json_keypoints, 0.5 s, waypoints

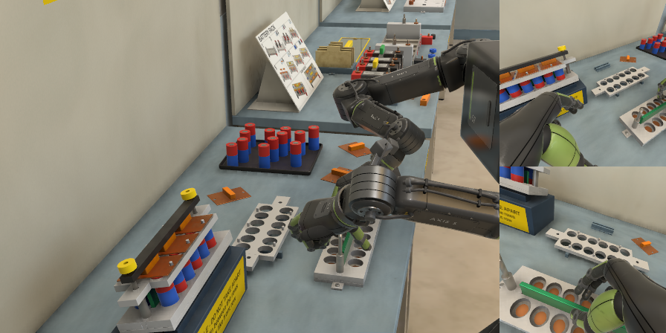R 392 59 73, 12 38 -92, 95 -32 0, 19, tips 15 30 124, 24 64 125, 6 64 125, -10 40 66, -22 39 59. L 471 368 204, -24 -44 -86, -88 47 1, 96, tips 15 12 123, 24 -105 124, 6 -106 125, -10 -40 66, -22 -39 60. Base. Camera 610 1436 822, 0 -91 -40, -100 2 -4
{"right": {"points": [377.4, 13.4, 182.6, 373.6, 65.4, 72.7, 410.9, 52.8, 72.5], "thumb": [14.9, 29.5, 124.4], "index": [23.6, 64.0, 125.4], "middle": [5.9, 63.9, 125.5], "ring": [-9.8, 40.0, 65.9], "little": [-21.7, 38.8, 59.2]}, "left": {"points": [499.9, 421.0, 307.9, 419.7, 395.4, 204.6, 521.9, 340.5, 203.9], "thumb": [15.1, 12.3, 123.0], "index": [23.7, -105.4, 124.3], "middle": [5.9, -106.1, 125.3], "ring": [-10.0, -39.9, 66.3], "little": [-21.6, -39.0, 60.0]}, "base": [0.0, 0.0, 0.000]}

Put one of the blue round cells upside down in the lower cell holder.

{"right": {"points": [377.7, 13.6, 260.5, 373.5, 65.6, 150.6, 411.2, 53.0, 150.4], "thumb": [14.8, 29.6, 124.3], "index": [23.6, 63.9, 125.4], "middle": [5.8, 63.7, 125.5], "ring": [-9.9, 40.2, 65.6], "little": [-21.5, 38.8, 59.2]}, "left": {"points": [499.8, 421.1, 308.0, 419.6, 395.5, 204.7, 521.8, 340.7, 204.0], "thumb": [15.0, 12.0, 123.1], "middle": [5.5, -106.2, 125.3], "ring": [-10.1, -40.3, 66.1], "little": [-20.9, -38.8, 60.6]}, "base": [-0.2, 0.0, 0.000]}
